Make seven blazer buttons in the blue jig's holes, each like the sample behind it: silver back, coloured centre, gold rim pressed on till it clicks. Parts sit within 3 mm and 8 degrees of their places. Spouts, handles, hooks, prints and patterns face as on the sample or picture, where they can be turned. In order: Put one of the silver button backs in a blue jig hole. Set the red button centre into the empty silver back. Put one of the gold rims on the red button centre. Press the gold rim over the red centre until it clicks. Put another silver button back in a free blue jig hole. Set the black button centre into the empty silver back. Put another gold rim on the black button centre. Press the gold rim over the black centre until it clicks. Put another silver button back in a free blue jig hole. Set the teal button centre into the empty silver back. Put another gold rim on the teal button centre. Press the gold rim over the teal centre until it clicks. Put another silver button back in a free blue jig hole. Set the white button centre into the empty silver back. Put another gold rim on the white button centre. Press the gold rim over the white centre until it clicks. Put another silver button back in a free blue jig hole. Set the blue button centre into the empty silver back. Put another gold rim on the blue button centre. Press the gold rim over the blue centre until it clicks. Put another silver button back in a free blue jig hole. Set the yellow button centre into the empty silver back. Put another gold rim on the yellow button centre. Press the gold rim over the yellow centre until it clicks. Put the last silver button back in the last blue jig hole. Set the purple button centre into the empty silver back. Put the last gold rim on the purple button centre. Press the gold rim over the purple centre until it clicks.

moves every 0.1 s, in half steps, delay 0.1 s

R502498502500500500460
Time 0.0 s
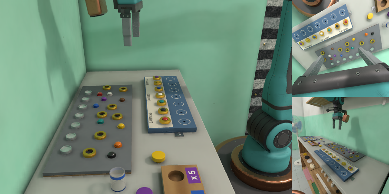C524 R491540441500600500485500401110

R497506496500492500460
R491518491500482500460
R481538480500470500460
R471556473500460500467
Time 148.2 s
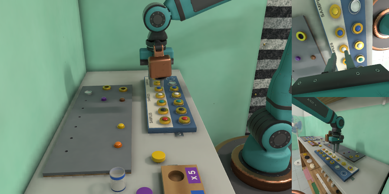C524 R507586464500600501600500503026

R428498366
R428500366
R426500366
R428502368
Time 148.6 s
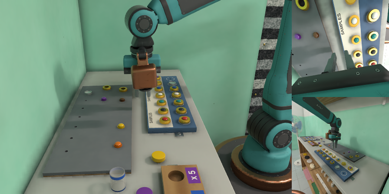C524 R496586443500600501600500503026

R434506376
R441508390
R455512414
R468512439
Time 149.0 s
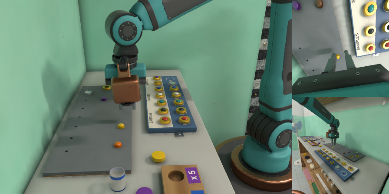C524 R485587424500600501600500503026

R481508465
hold
hold
hold
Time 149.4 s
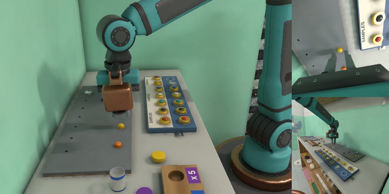C524 R482589418500600500600500503026

hold
R500516500
R498532500
R498542500
R500538502
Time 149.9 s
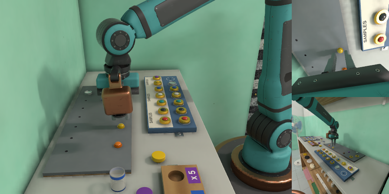C524 R481592417500600500600500503026

R502526502
R502516502
hold
R502504502
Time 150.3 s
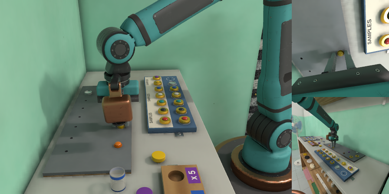C524 R481596418500600500600500503026

hold
R502498500500500500495
R502498500
R502498500500500500495
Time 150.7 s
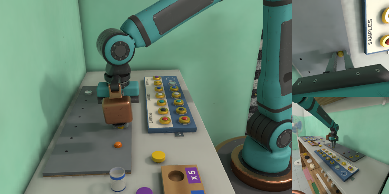C524 R481597418500600500600500503021

hold
R502498502500500500495
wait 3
R502498502500500500495
hold
hold
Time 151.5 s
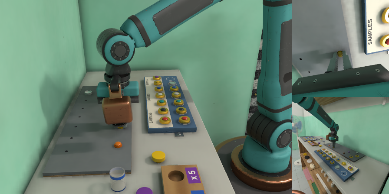C524 R481597418500600500600500503015

R504498502
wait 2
R502474502
R504452506
R513438522
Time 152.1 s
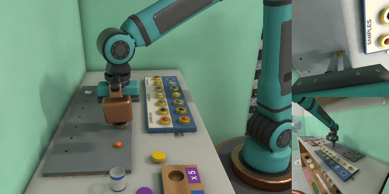C524 R481596418500600500600500503015

R527440545
R543454578
R558468606
R570482624
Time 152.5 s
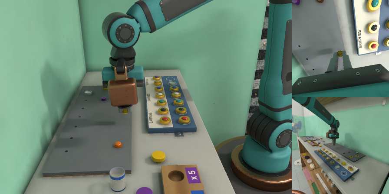C524 R486587426500600500600500503015

R576490631
R575496633
R575498635
R575498635
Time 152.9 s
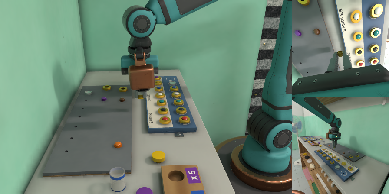C524 R497586446500600500600500503015

R577498635
R577498633
R577500633
R575500633
